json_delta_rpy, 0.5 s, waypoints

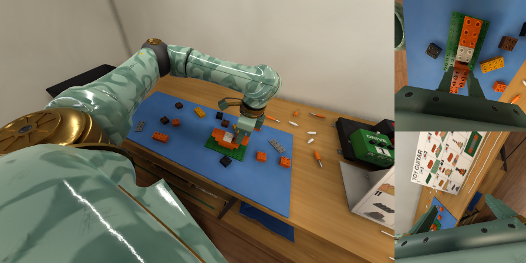R 386 -378 298, 64 19 -74, -36 -78 -51, 110. L 485 172 88, 0 0 -100, 93 36 0, 31. Base. Head 47 49. Camera 164 57 466, 44 48 -75, 74 -68 0

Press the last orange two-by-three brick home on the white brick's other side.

{"right": {"position": {"x": -0.2, "y": 0.3, "z": -0.1}, "rotation": {"roll": -0.2, "pitch": 0.1, "yaw": 0.1}}, "left": {"position": {"x": -1.7, "y": 8.0, "z": -9.9}, "rotation": {"roll": 0.0, "pitch": 0.0, "yaw": -0.2}, "grip": 0.00}}
